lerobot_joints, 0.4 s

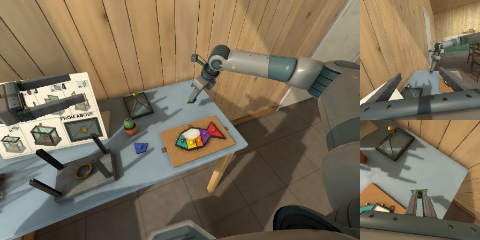R joints 82 47 -86 101 -104 67 19, 694 -224 98, 32 22 -92, 60 -80 2, 15. L joints 26 54 -9 120 -73 48 -32, 587 214 312, 46 -88 -14, -89 -46 -1, 128. Torso joints 636. Camera 131 -18 599, 64 -16 -75, -24 -97 0
{"right_j1.pos": 81.7, "right_j2.pos": 47.4, "right_j3.pos": -86.1, "right_j4.pos": 101.2, "right_j5.pos": -104.2, "right_j6.pos": 67.0, "right_j7.pos": 18.6, "right_grip.pos": 11, "left_j1.pos": 26.4, "left_j2.pos": 54.1, "left_j3.pos": -9.2, "left_j4.pos": 120.0, "left_j5.pos": -72.9, "left_j6.pos": 48.1, "left_j7.pos": -32.0, "left_grip.pos": 100, "t1.pos": 636.2}

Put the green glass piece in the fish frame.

{"right_j1.pos": 80.0, "right_j2.pos": 53.7, "right_j3.pos": -85.7, "right_j4.pos": 113.2, "right_j5.pos": -98.1, "right_j6.pos": 65.9, "right_j7.pos": 1.9, "right_grip.pos": 0, "left_j1.pos": 26.4, "left_j2.pos": 54.2, "left_j3.pos": -9.3, "left_j4.pos": 120.0, "left_j5.pos": -73.0, "left_j6.pos": 48.1, "left_j7.pos": -31.9, "left_grip.pos": 100, "t1.pos": 636.2}
